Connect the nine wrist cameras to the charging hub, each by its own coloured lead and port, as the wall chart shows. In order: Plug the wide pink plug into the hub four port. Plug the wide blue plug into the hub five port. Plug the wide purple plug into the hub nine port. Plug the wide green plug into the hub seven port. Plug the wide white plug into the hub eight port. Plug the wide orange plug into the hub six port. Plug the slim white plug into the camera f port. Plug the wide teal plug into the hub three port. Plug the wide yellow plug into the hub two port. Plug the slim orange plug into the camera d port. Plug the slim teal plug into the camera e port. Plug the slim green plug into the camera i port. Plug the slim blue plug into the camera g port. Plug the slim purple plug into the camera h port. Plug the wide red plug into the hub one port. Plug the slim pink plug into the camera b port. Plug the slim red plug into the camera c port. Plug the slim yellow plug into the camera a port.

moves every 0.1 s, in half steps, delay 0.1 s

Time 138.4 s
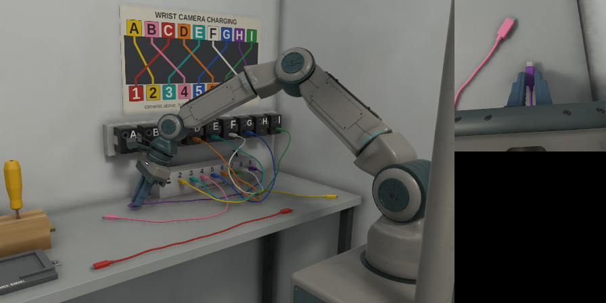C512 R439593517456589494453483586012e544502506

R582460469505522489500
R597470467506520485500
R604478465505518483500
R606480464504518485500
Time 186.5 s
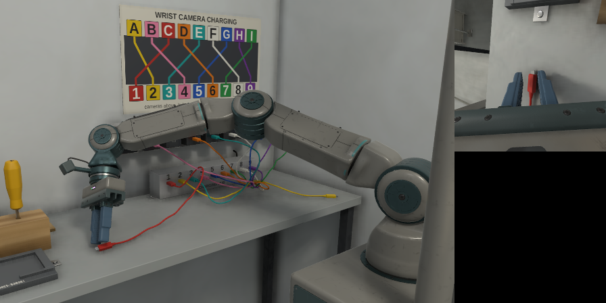C512 R432594457505582442430543556022e516529496

R502484509511500513500
R503490503515500519500e530460513
R502492501518500524500
R502494499521498527500
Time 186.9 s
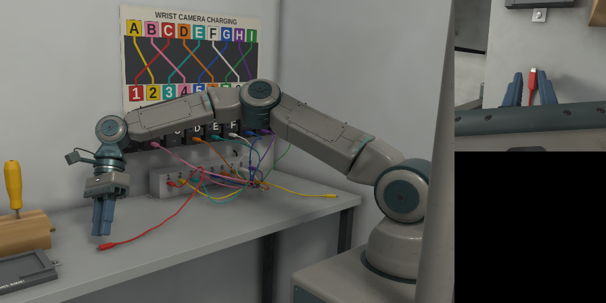C512 R432591458493587451425528560022e521521499

R502494499521498527500
R502494501518500524500
R502494501515500521500
R502496499512500516500
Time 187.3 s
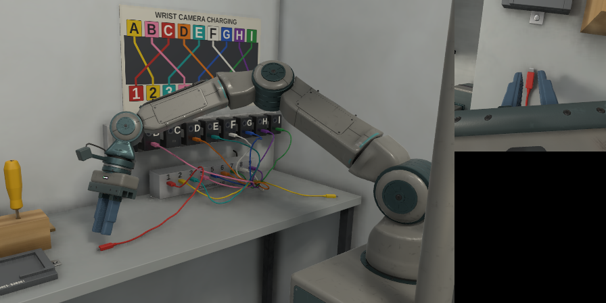C512 R432590458478590463422506562022e528510498

R502496501508500509500
hold
R499500502501500502500
hold
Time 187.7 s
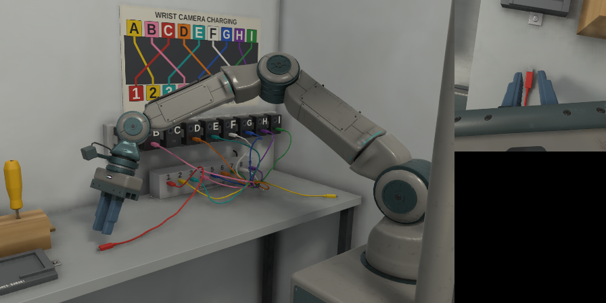C512 R432590458474591467422500562022e529508497

R500500500500500500500
hold
hold
R504504501500508500496
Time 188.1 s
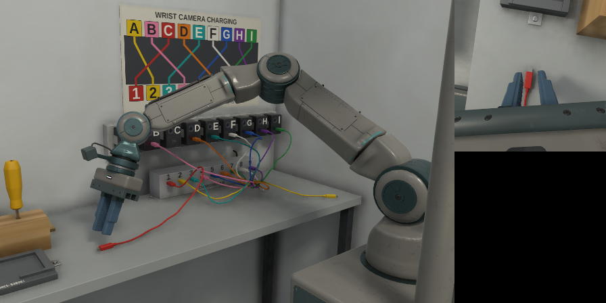C512 R432590458474591467422500562022e529508497

R506510502500516500500
R508514502499522502500
R509518505499524502500
R507520504500520500500
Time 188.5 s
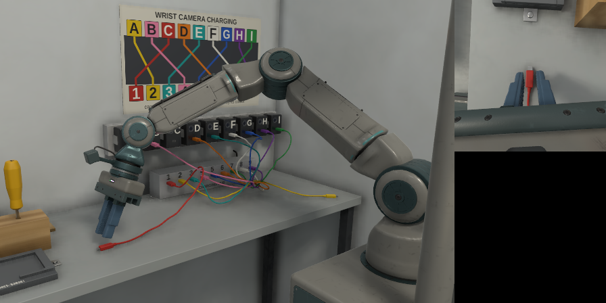C512 R434593459469590471431500573018e531504495

R505524504500512500500
R502524501500506500500
R502520501
R499510498
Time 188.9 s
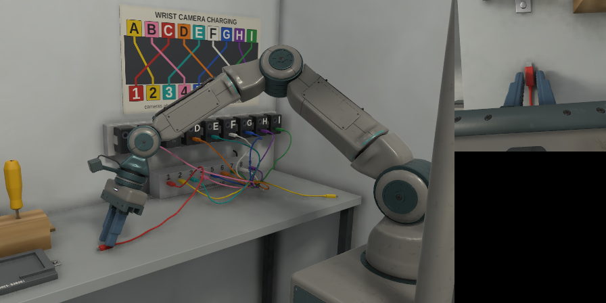C512 R434598459467590473436500577018e530504494

R500504500
hold
R502500501500500500482
R500500500
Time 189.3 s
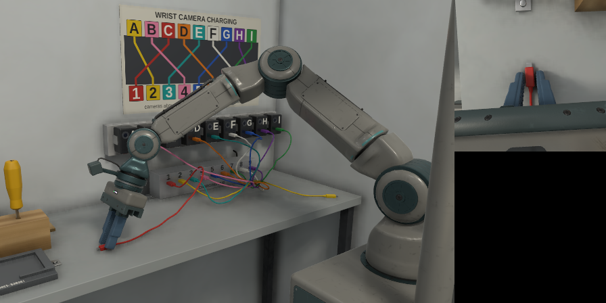C512 R434598459467590473436500577012e530505494

hold
hold
R500496500
R502482499500506500500
R506464500500514500500
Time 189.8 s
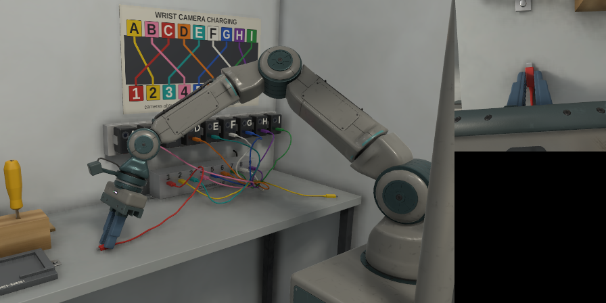C512 R434598459467591473436500577012e530504494

R519444505502524501500
R532430518502532501500
R546422528500536500500
R554424536500538500500
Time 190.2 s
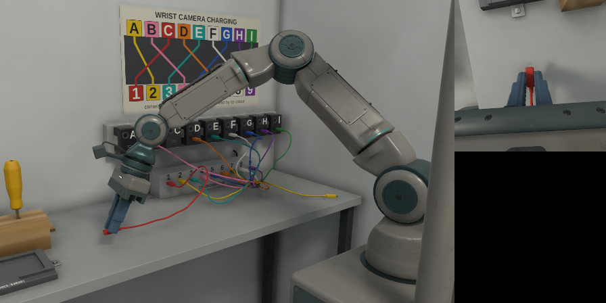C512 R439585461462591480452499588012e541490487

R556430543500538500500
R558432546500536500500
R559438550501536498500
R557444554501538498500
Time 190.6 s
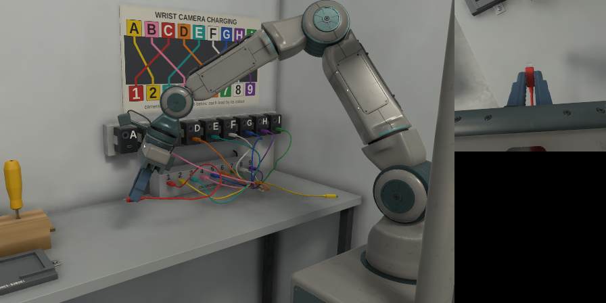C512 R451570470458590491477500597012e557477479

R556450558500538500500
R555454561500538500500
R556458566500538500500
R555462570500538500500
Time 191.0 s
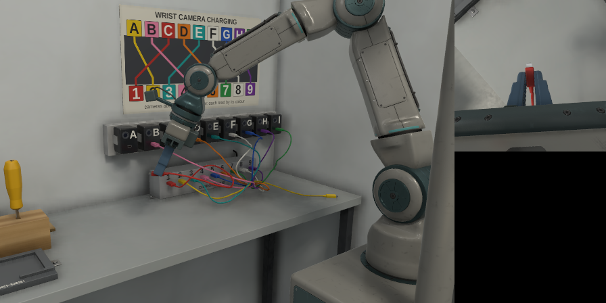C512 R463560482458591502505500600012e569470469

R553464571500538500500
R550466572501538498500
R540472578501536498500
R528480585500536500500
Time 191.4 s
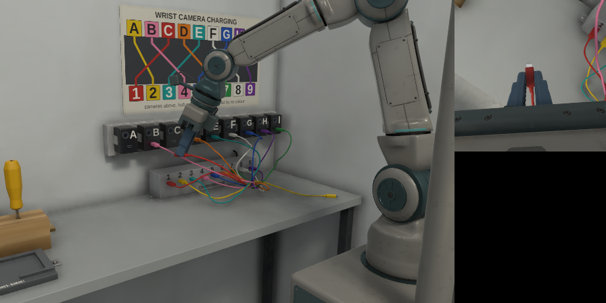C512 R473553498460591514532500595012e576467464

R510492596500538500500
R496500601500538500500
R481512603500534500500e461522564
R472516600502532501500
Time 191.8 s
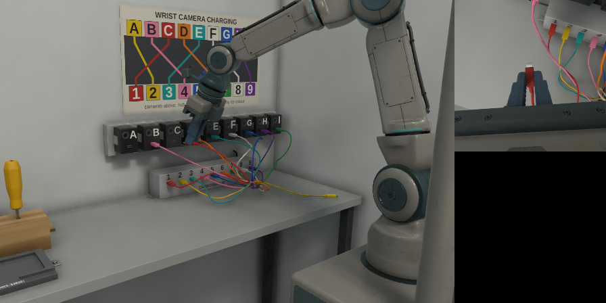C512 R475551518466591523556500583012e571470472

R467518593502528501500
R470516577502524501500
R476512556502522501500
R481508538502520501500
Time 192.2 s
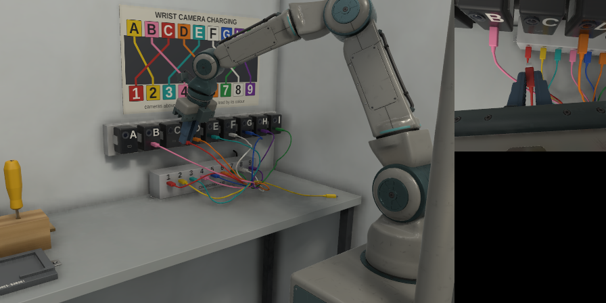C512 R469555536471591530571500570012e561476482

R486504521500516500500
R492504514500512500500
R496502507
hold
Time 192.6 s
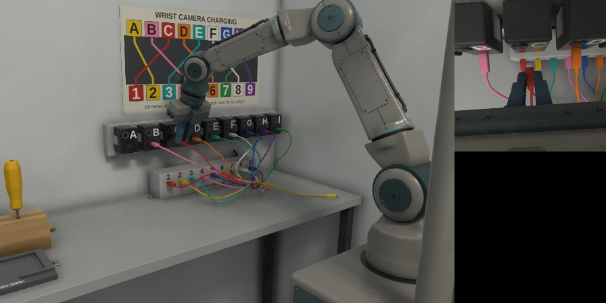C512 R466557541475591533578499562012e558479484

hold
hold
R496500505498504501500
R490500512
R487500515498504499500
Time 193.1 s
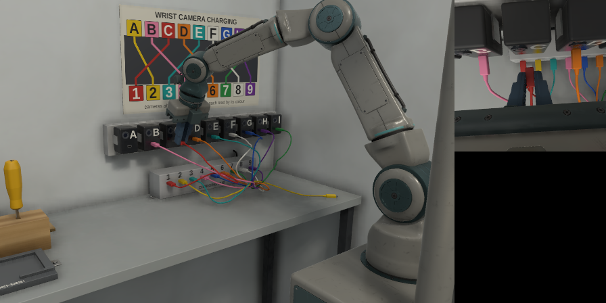C512 R466557541475591532579500561012e557479485

R489498516498502499500
R489498516
R489500516
R487498517
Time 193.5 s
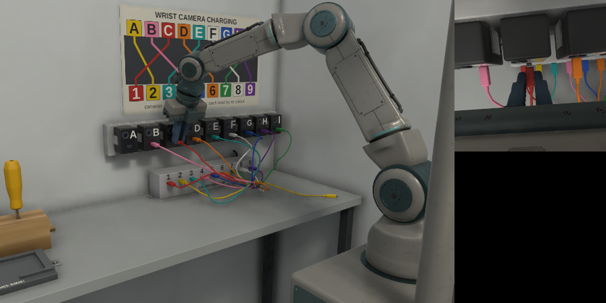C512 R463557544476592531580501560012e554482487

R484498520
R484498518503500503500
R490498512
R497498503
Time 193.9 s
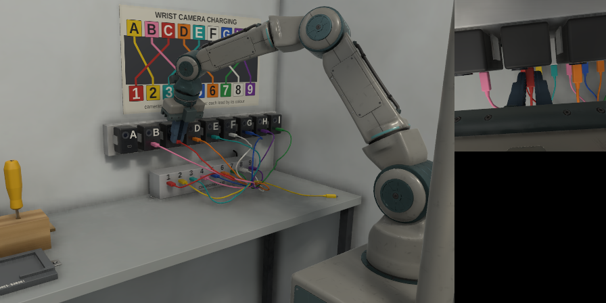C512 R463557545477593530580500560012e553483489

R501498496
R504498495
hold
R503498497
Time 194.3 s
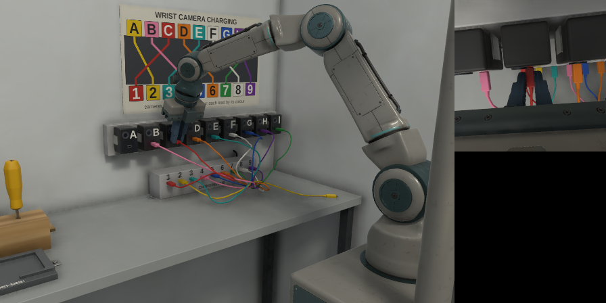C512 R463557545475591532580501560012e554482487

R501498496
R501498498500500500500
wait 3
R500500500
hold
hold
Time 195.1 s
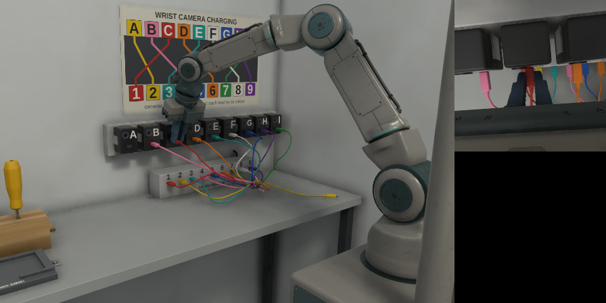C512 R463557545475591532580501560012e554482487

hold
R501500498500500500510
R501500498500500500507
hold
hold
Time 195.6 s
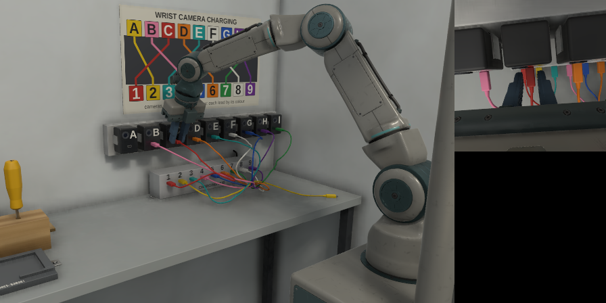C512 R463557545475591532580501560019e554482487

hold
R505486495500504500500
R512468487498510499503
R529454479500520500500
R548450476500530500500
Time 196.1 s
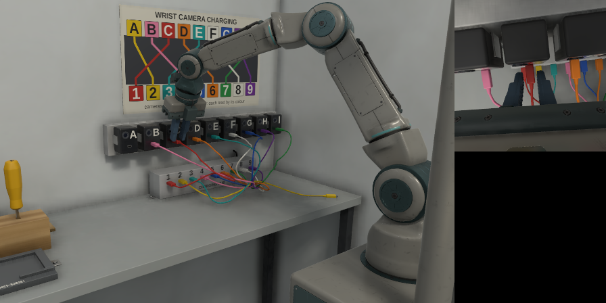C512 R464553543477592533583501556022e556479484

R568462482500536500500
R580480489500538500500
R587496494500538500500
R589498494500540500500
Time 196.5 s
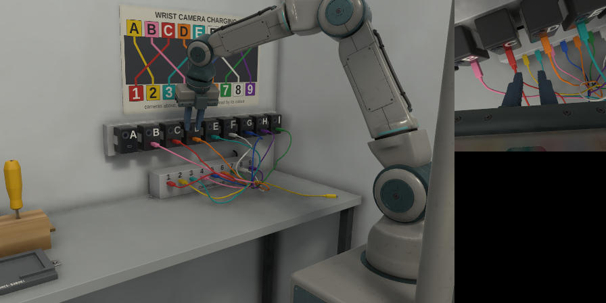C512 R479546540486592538594501533022e564473474

R589500494500540500500
R587502496500540500500
R587504496500540500500
R584506497500540500500
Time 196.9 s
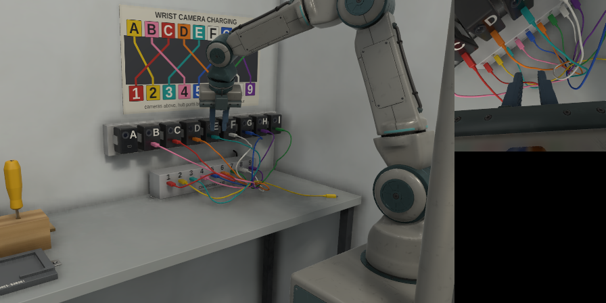C512 R497547539497591541600501504022e571469467

R583510501501540498500
R580514504501538498500
R580516504500538500500
R579518506500540500500
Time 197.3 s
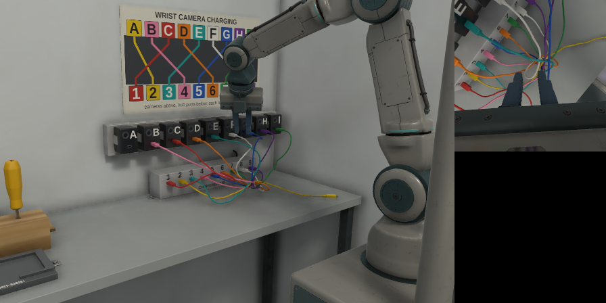C512 R514549539509591540597501476022e576467463

R579520506500540500500
R577522507500540500500
R577522505500540500500
R575522507499540498500
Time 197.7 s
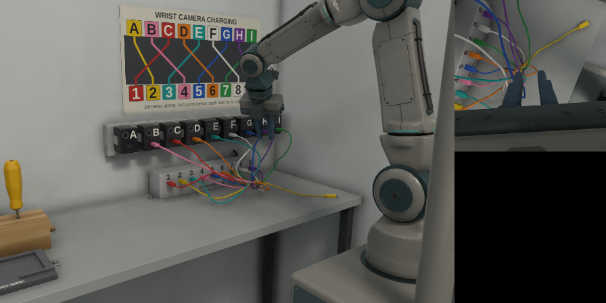C512 R531553540520591536586501449022e579466462

R575524507499540498500
R574524509500540500500
R574528509500538500500
R573530513500538500500
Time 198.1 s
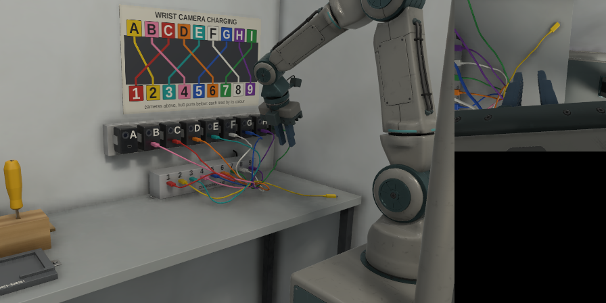C512 R547558542530591528567501426022e580467463

R571536514501540498500
R568538515501540498500
R566540517500538500500
R565542519500538500500
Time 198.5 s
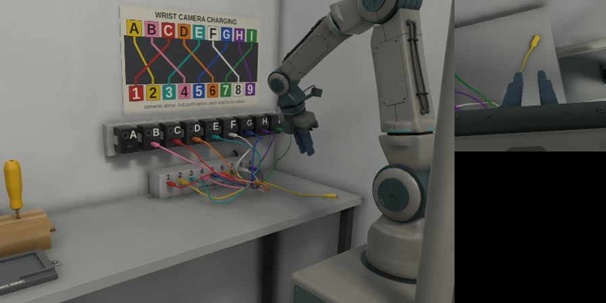C512 R562566545537591518544500410022e579468469

R567542519500540500500
R565542521500540500500
R555544518500536500500
R541550516501530498500
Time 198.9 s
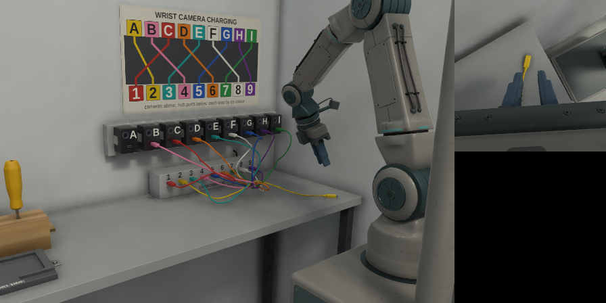C512 R576575549541591507516500401022e577471478

R525552513501526498500
R509554513500520500500
R501548511500514500500
R496538505500510500500e493516531
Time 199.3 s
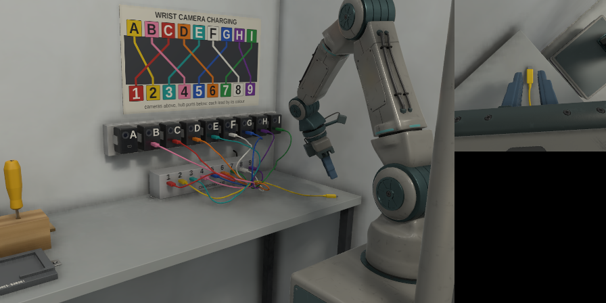C512 R580586552542591499499500400022e573476488

R495522503
R499510502
hold
hold
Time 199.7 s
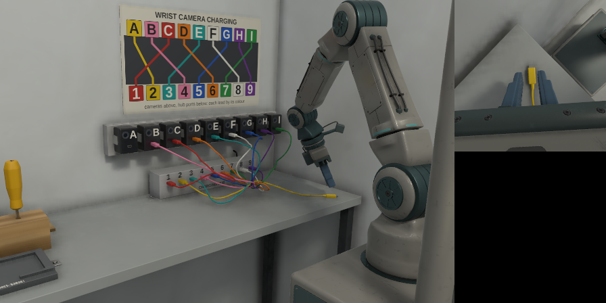C512 R580591553542591498495500400022e573477491

R500500500500500500496
R499514498
R497526495500502500500
R499532496
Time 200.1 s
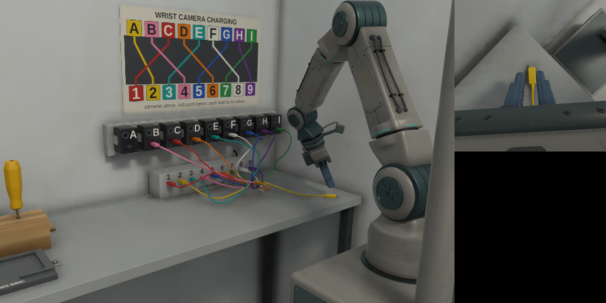C512 R579592552542591498495500400018e572478492

R499526498
R500522500
R500518500
R500510500
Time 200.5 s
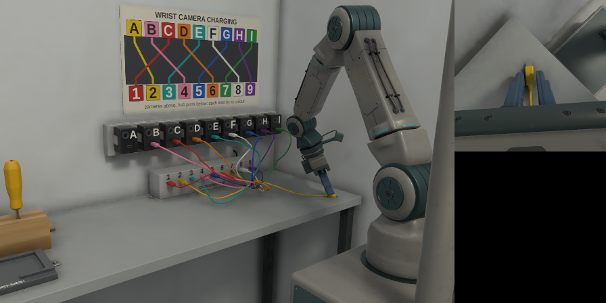C512 R579598552542591497494500400018e570480495

hold
hold
R500500500502500501482
hold
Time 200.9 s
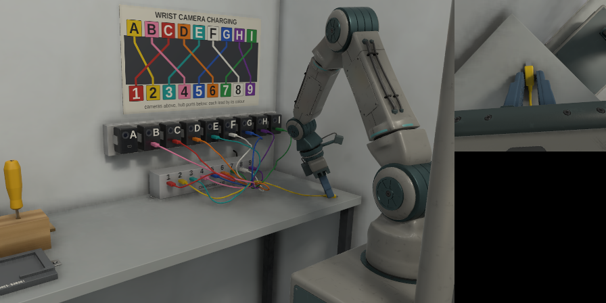C512 R579599552542591497494500400014e570480495

hold
hold
R501490498500496500500
R503472497500490500500
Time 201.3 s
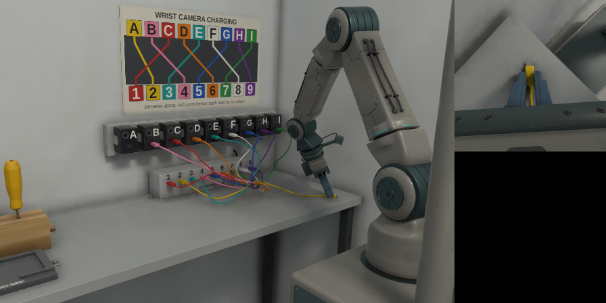C512 R579598552542591498495500400012e570479494

R495450488500482500500
R480430476498474499500
R465418463498470499500
R454414456501470498500
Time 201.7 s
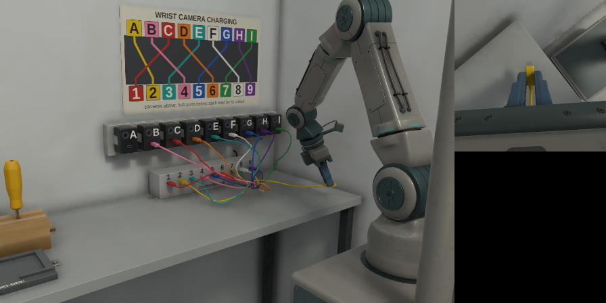C512 R575584547541591505513500401012e575472481

R449416452501470498500
R447416452498470499500
R447416452498472499500
R447416452500472500500
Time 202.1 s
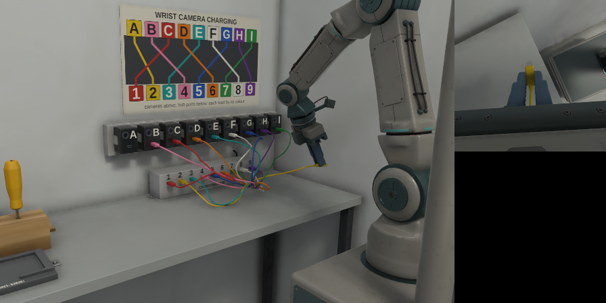C512 R565566537540591515534500406012e581467464

R445416451500470500500
R445416451500470500500
R441420452498470499500
R432426454498466499500
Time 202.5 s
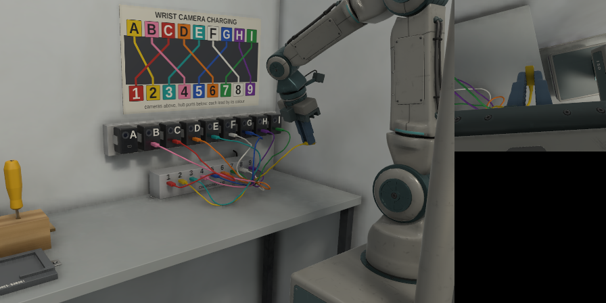C512 R553549527535591523554501416012e588465451

R422438459500464500500
R413452463500462500500
R405468469500462500500
R401484476500462500500
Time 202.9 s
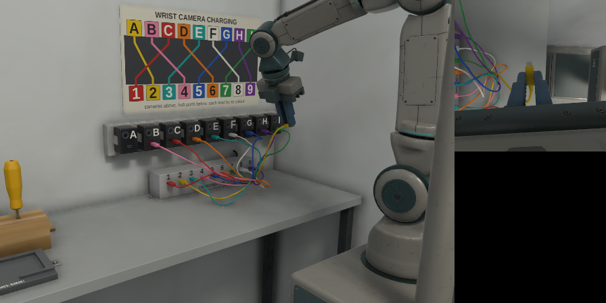C512 R535538518528590532575500434012e588465449

R398492479500462500500
R397498481500460500500
R395500481500460500500
R395500481500460500500
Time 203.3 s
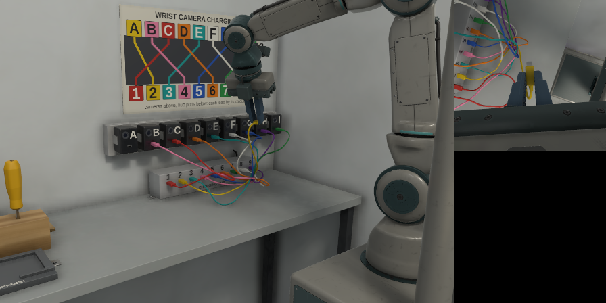C512 R513537514518590539590500457012e581465454

R395500481500462500500
R397502483500462500500
R396506485499460502500
R397510489499460502500
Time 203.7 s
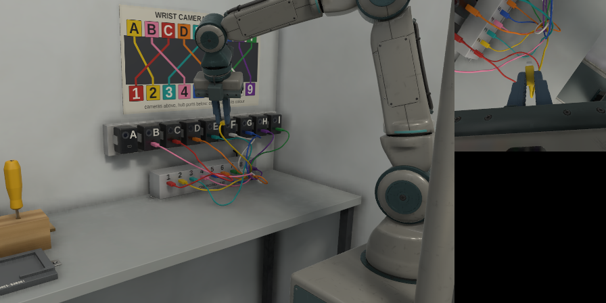C512 R491538510507590542599500485012e570468459

R399516496500460500500
R401522503500460500500
R402528508499460502500
R405534512499462502500
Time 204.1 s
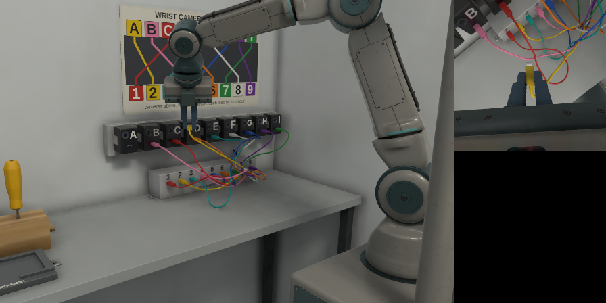C512 R470542510495591542599499513012e558472466

R426530512499470502500
R462516508
R493502502501496502500
hold
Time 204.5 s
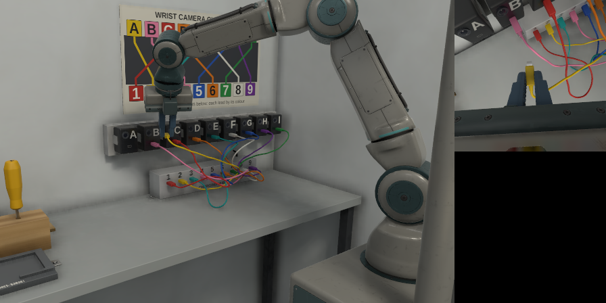C512 R460546512488590541596500527012e552476469

R500500500500500500500
hold
hold
R462516508500484500500
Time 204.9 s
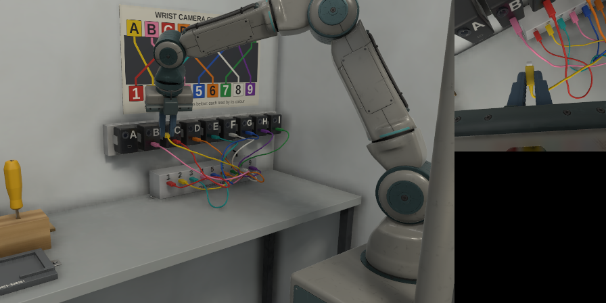C512 R460546512488590541596500527012e552476469

R423532515500468500500e454536539
R407542519500464500500
R418536518500466500500
R441524517500470500500
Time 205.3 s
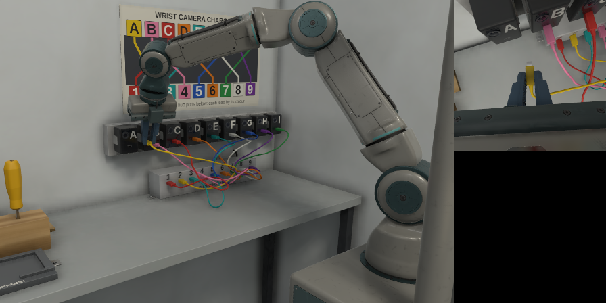C512 R444554516480591537587500549012e542484477

R459518520499474502500
R476510518499480502500
R488504511499486502500
R494502507
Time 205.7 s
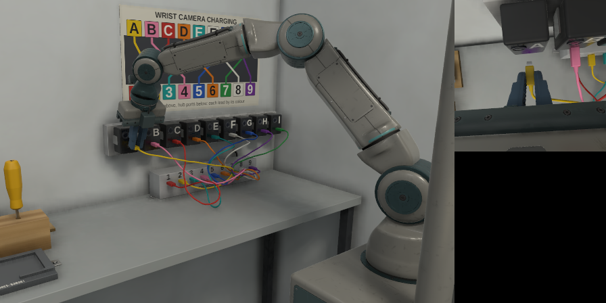C512 R438556519474591533579500561012e539488482

hold
hold
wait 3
R497500503499500498500
R495502509495500496500
